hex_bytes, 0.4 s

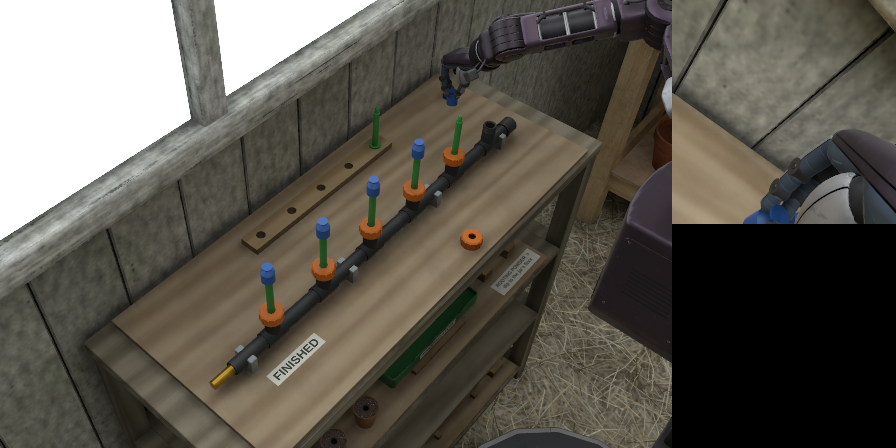R 234 964 1231, 0 100 4, -63 -3 78, 6, tips 12 29 104, 20 46 105, 5 50 105, -8 33 51, -17 33 46. Base. Camera 1960, 0 74 67, 100 -1 0

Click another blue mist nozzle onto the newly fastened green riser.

A185B44E67A17CF80AFFF8008008008008008008008008007F47FF7F27FD80D7F1800800800
